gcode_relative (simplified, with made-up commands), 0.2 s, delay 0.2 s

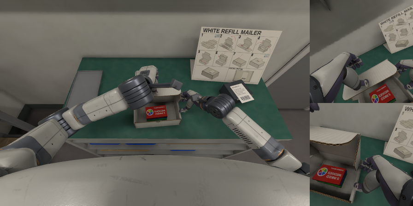R 451 -131 888, -3 50 -86, 100 0 -4, 50, tips 15 14 125, 21 79 125, 4 80 125, -13 80 121, -27 82 109. L 456 -2 1048, 23 -20 -95, -97 -4 -23, 49, tips 15 -16 124, 21 -80 125, 4 -80 125, -13 -80 121, -28 -82 109. Base. Head 0 60. Camera 115 0 1485, 50 0 -86, 0 -100 0

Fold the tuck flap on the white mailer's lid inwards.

T1 G91 G1 X0.0 Y0.0 Z0.0 A0.0 B0.0 C0.0 S48.9
T2 G91 G1 X-17.8 Y-1.0 Z-19.8 A-0.1 B-6.5 C0.0 S50.7
